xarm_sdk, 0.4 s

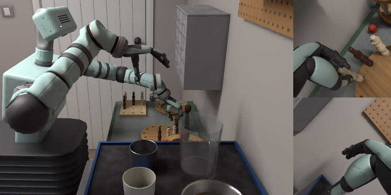R 496 -236 444, 42 8 -90, 88 17 43, 81, tips 13 -10 103, 18 89 104, 3 90 105. L 609 123 92, 0 0 -100, -98 19 0, 9, tips 13 -28 104, 20 -50 105, 5 -49 105. Base. Camera 484 -1071 710, -1 92 -39, 100 1 0
right.set_servo_cartesian([495.7, -235.6, 443.9, 154.3, -0.1, 101.0])
right.set_gripper_position(850)
right.move_thumb(12.6, -10.4, 103.3)
right.move_index(17.8, 89.0, 104.3)
right.move_middle(3.4, 89.7, 105.3)
left.set_servo_cartesian([609.5, 123.2, 91.6, 179.9, 0.1, -100.8])
left.set_gripper_position(94)
left.move_thumb(12.7, -28.0, 103.8)
left.move_index(19.8, -49.8, 104.7)
left.move_middle(5.4, -49.3, 104.7)
base.move(0.0, 0.0, 0.0)

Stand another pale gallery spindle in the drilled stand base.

right.set_servo_cartesian([495.7, -235.7, 443.9, 154.3, -0.1, 101.0])
right.move_thumb(12.6, -10.3, 103.3)
right.move_middle(3.4, 89.6, 105.3)
left.set_servo_cartesian([609.2, 123.0, 84.2, 179.9, 0.1, -100.9])
left.set_gripper_position(77)
left.move_thumb(12.7, -28.0, 103.9)
left.move_index(19.8, -50.4, 105.3)
left.move_middle(5.5, -49.4, 104.7)
base.move(-0.1, 0.0, 0.0)
